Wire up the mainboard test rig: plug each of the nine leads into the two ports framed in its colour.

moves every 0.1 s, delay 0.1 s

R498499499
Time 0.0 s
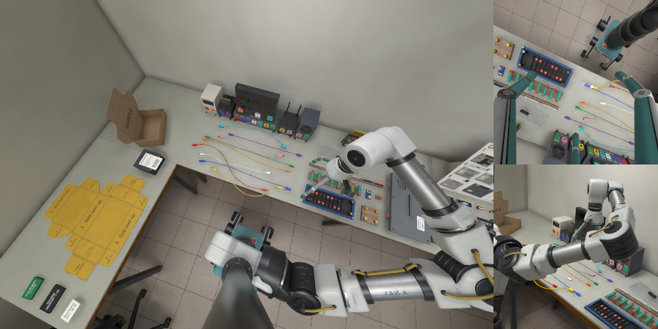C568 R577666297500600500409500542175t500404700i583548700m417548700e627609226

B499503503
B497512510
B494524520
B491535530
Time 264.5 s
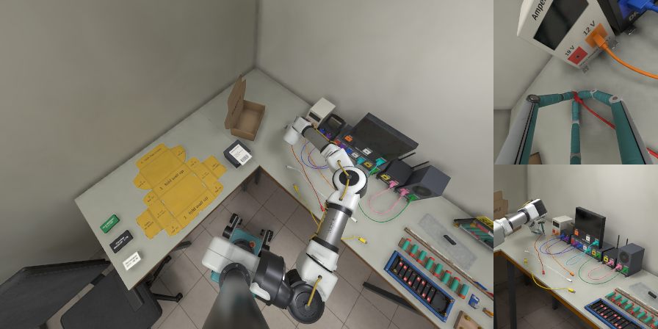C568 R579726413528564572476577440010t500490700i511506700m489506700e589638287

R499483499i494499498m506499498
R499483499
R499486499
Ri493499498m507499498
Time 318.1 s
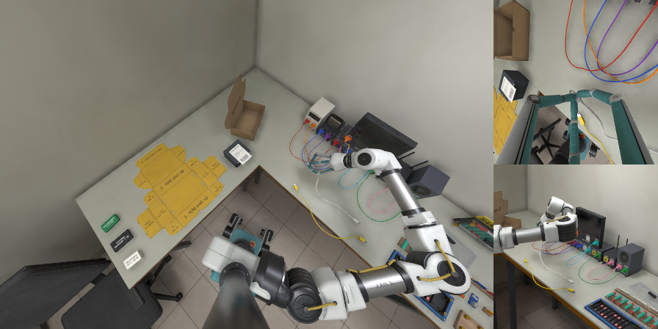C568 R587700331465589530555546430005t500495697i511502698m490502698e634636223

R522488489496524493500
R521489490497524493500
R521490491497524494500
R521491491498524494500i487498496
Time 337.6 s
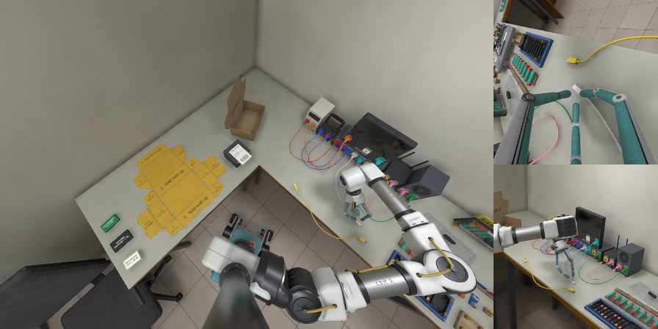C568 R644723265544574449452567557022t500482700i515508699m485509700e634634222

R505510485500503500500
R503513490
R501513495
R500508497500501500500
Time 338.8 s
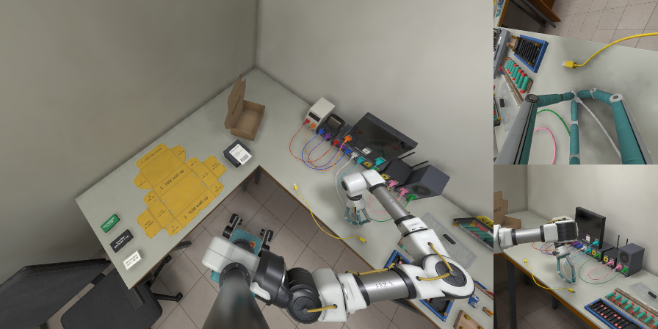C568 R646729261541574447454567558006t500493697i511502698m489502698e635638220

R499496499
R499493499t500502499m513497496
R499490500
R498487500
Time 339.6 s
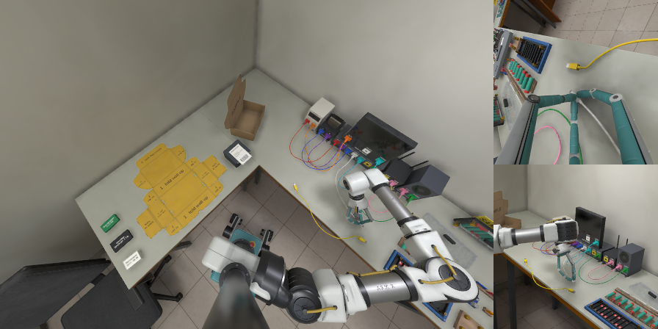C568 R646724261541574448454567558005t500495696i510502698m490502698e634635218

hold
hold
hold
hold
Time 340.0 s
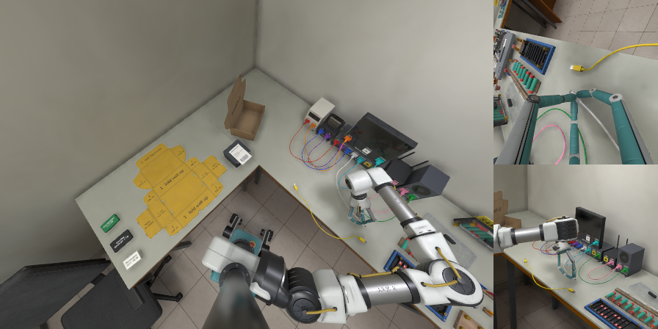C568 R646721261541574448454567558005t500495696i510502698m490502698e634634218

R497493504t500501500
R496487509500499500500
R495481515501497502500
R493477519501494503500
R492475523502488506500
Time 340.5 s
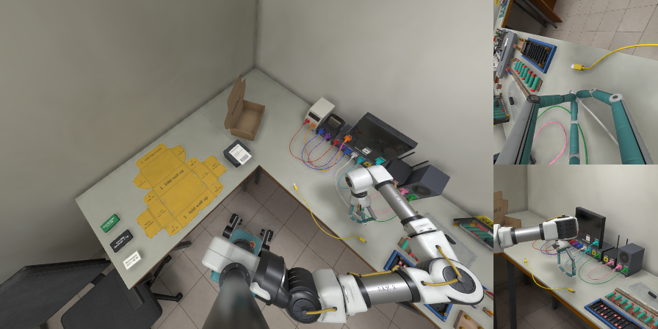C568 R645718264541575449452566558005t500495697i510502698m490502698e633632219

R490474527503484508500
R489475528504480509500
R489478527504478509500
R489481526504477508500e499491493
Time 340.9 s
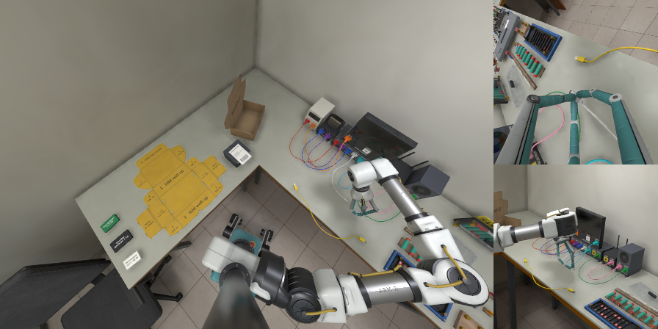C568 R643710273543580459437559550005t500495697i510502698m490502698e633629219

R489483525504477508500e499492493
R490485525505476507500
R490487524504476506500m514498495
R491489523504476505500
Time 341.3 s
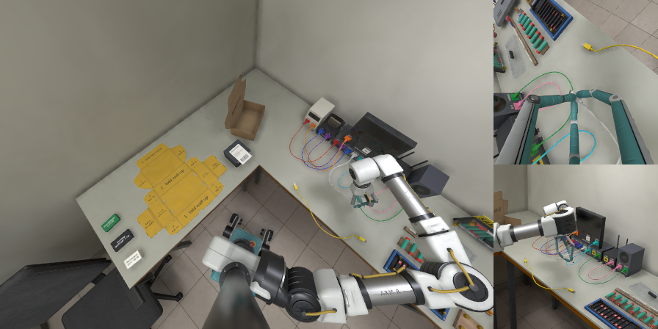C568 R640706284545586475421551533005t500495697i510502698m490502698e633627218

R492489523504476504500i487498496
R493490523504476502500
R494491523504475501500i486498495
R495493524504475500500
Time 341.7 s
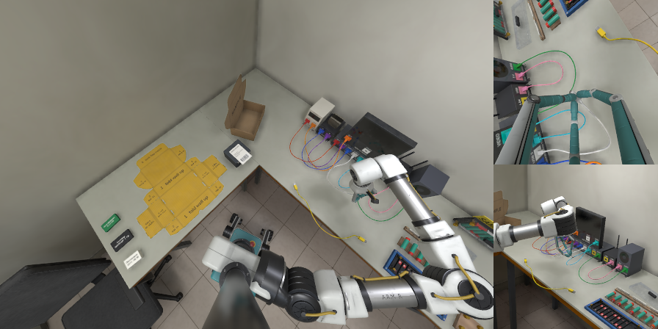C568 R638703293546588491412547512005t500495697i510502698m490502698e633627215

R496494524504475500500
R498495524504475499500e501502490
R499496525504475498500
R500496525504476496500
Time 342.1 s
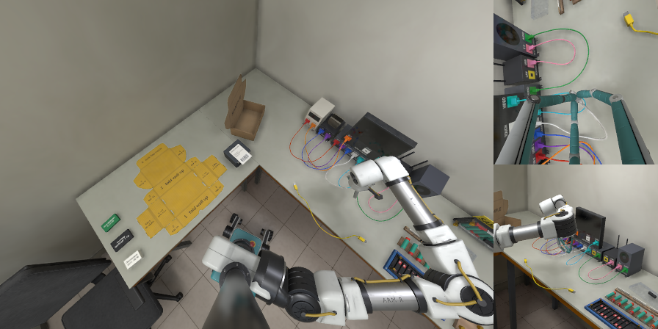C568 R638702302546588508412547489005t500495697i510502698m490502698e633627212

R502497526504476495500
R503498526504476494500
R505499527504476493500
R506500529504476492500
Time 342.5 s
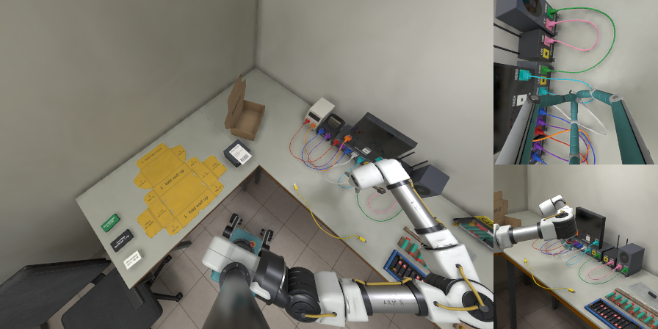C568 R639701312546585524421552467005t500495697i510502698m490502698e634629210

R509500531504477492500
R512501534504478491500e501504499
R515501536504479490500
R518500537504484492500
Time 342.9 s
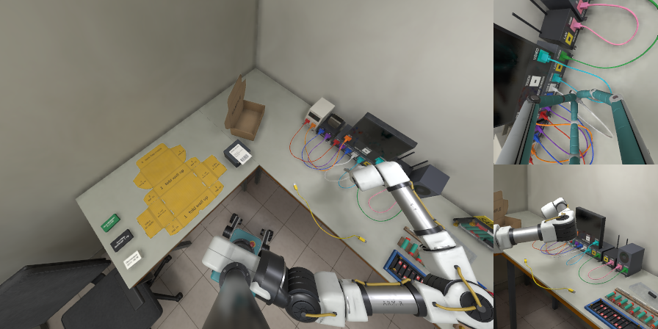C568 R642701323546580539437560451005t500495697i510502698m490502698e634630210

R519501536503489494500
R520500533
R519500530
R517500525
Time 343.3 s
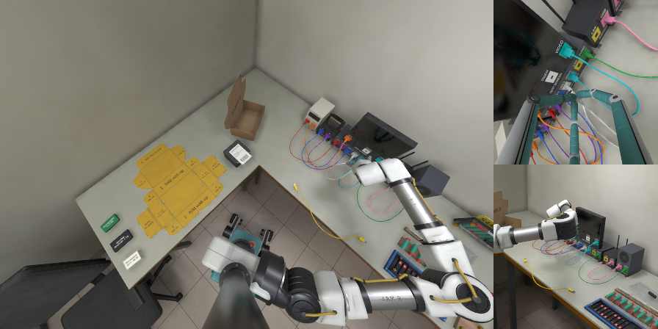C568 R649702335545576547447565445005t500495697i510502698m490502698e633630216

R516500521
R514499518e498500517
R511499515e498500515
R506499509e498498509
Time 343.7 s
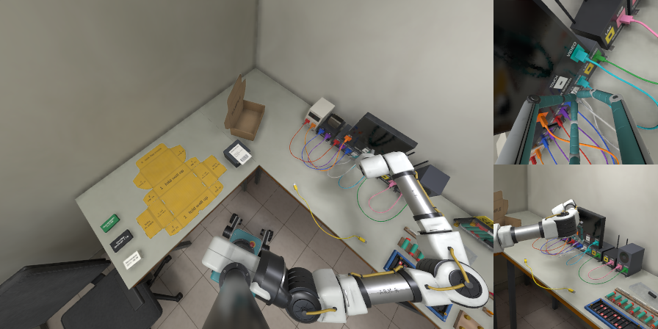C568 R655702343545576547448565445005t500495697i510502698m490502698e633630222

Re500502505
R500498501
hold
hold
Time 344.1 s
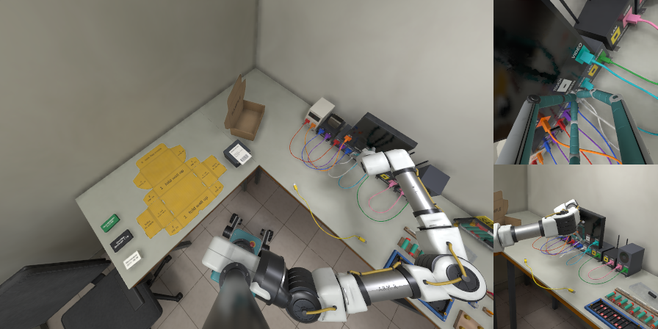C568 R656702344545575547448566446005t500495697i510502698m490502698e632630222

hold
R502497502
R505495505
R507494507i485498495
R507495507
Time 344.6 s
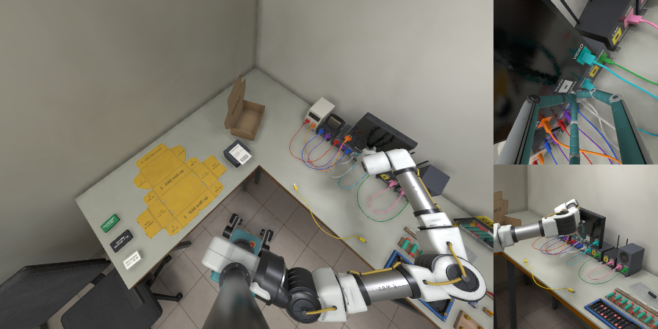C568 R657701345545575547448566446005t500495697i510502698m490502698e632630223

R505497506
R504498505
R502498503t500502499i488496496m512497496
Rm513496496
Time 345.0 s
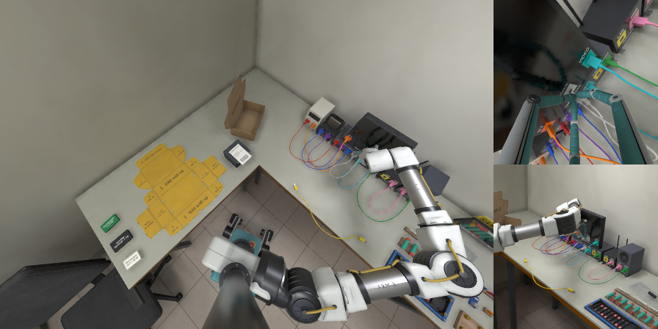C568 R659701347545576547448566446004t500496696i510503698m489503698e632630225

hold
hold
hold
R498499499
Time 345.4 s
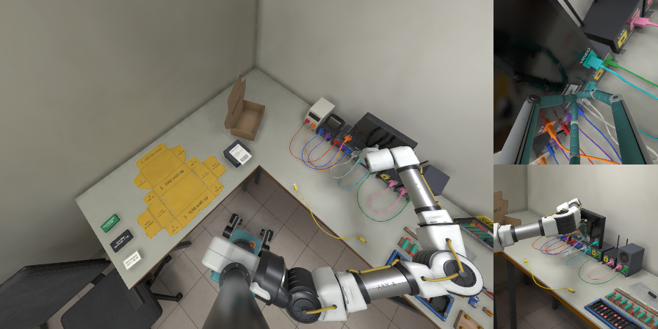C568 R660701347545576547448566446004t500496696i510503698m490503698e632630225

R496499496
R496499496
R497499496t500501500i487497496
R499498499
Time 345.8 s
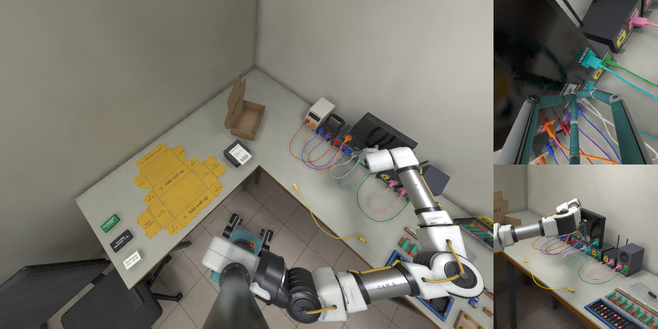C568 R659701346545575547448566446004t500495696i511502698m490502698e632630224

R501498501
R502498502
R502498503
hold
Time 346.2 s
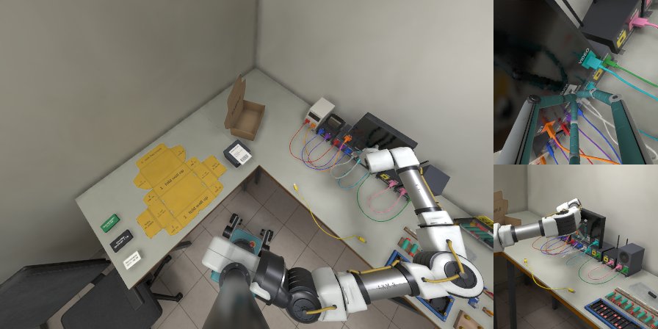C568 R659701347545575547448566446004t500496696i510502698m490502698e632630225

hold
hold
R502500502m513496495
R504500503i487497495
